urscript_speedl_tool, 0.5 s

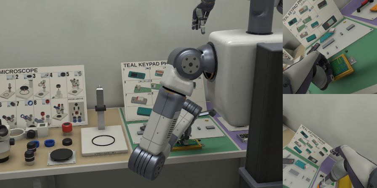R 247 280 1634, 0 100 0, -17 0 99, 96, tips 15 -12 123, 21 106 124, 4 106 125, -13 107 122, -28 104 102. L 173 734 1441, 0 100 1, 23 1 -97, 0, tips 17 -38 105, 19 -53 106, 7 -44 74, -10 -40 66, -22 -39 59. Base. Camera 1530, 0 33 94, 100 1 0

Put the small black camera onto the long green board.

speedl(in_tool([0.000, 0.000, 0.000, 0.00, 0.00, 0.00]), a=5) # right
rq_move(0) # right
set_thumb([0.000, 0.000, 0.000]) # right
set_index([0.000, 0.000, 0.000]) # right
set_middle([0.000, 0.000, 0.000]) # right
set_ring([0.000, 0.000, 0.000]) # right
set_little([0.000, 0.000, 0.000]) # right
speedl(in_tool([0.025, -0.014, -0.049, 0.00, 0.00, 0.79]), a=5) # left
rq_move(239) # left
set_thumb([0.001, 0.004, 0.002]) # left
set_index([-0.001, -0.007, 0.000]) # left
set_middle([0.000, 0.000, 0.000]) # left
set_ring([0.000, 0.000, 0.000]) # left
set_little([0.000, 0.000, 0.000]) # left
set_base([0.000, 0.000, 0.000])
